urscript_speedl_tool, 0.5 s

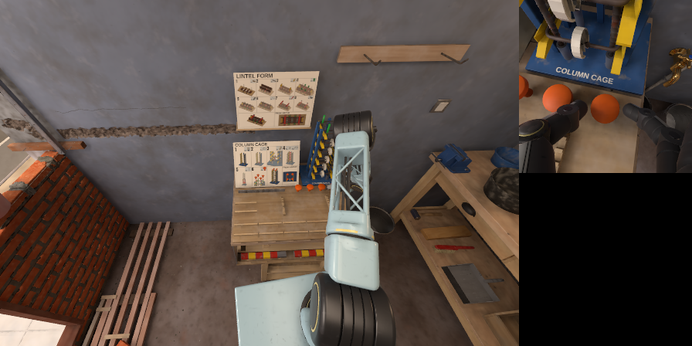R 475 1018 818, -13 82 56, 98 0 22, 52, tips 0 -39 176, 30 125 157, 0 36 178, -30 125 157. Base. Camera 1078, 0 74 67, 100 0 0

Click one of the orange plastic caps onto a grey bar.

speedl(in_tool([-0.002, 0.001, 0.008, 0.00, 0.00, 0.00]), a=5)
rq_move(183)
set_thumb([0.000, 0.011, 0.000])
set_index([0.000, 0.000, 0.000])
set_middle([0.000, -0.011, 0.000])
set_ring([0.000, 0.000, 0.000])
set_base([0.000, 0.000, 0.000])
